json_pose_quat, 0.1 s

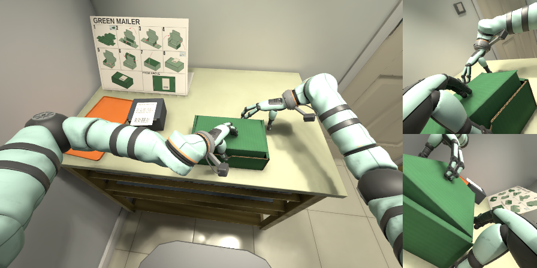R 573 -129 875, -13 26 -96, 17 96 24, 81, tips 13 -10 103, 18 89 104, 3 89 105. L 440 -34 917, 16 -42 -89, -92 27 -29, 68, tips 12 1 105, 17 -78 105, 4 -81 105. Base. Head 7 43. Camera 159 10 1328, 60 9 -79, 12 -99 -2
{"right": {"position": [0.573, -0.129, 0.875], "rotation": [0.075, -0.077, -0.986, -0.125], "gripper": 0.081, "thumb": [0.013, -0.010, 0.103], "index": [0.018, 0.089, 0.104], "middle": [0.003, 0.089, 0.105]}, "left": {"position": [0.440, -0.034, 0.917], "rotation": [0.057, 0.562, -0.793, 0.226], "gripper": 0.068, "thumb": [0.012, 0.001, 0.105], "index": [0.017, -0.078, 0.105], "middle": [0.004, -0.081, 0.105]}, "base": [0.000, 0.000, 0.000], "head": [0.120, 0.751]}

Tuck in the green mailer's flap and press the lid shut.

{"right": {"rotation": [0.075, -0.076, -0.986, -0.125], "thumb": [0.013, -0.011, 0.103], "index": [0.020, 0.091, 0.104]}, "left": {"position": [0.439, -0.034, 0.916], "rotation": [0.095, 0.571, -0.791, 0.200], "gripper": 0.065, "thumb": [0.013, 0.000, 0.105], "middle": [0.004, -0.077, 0.105]}}
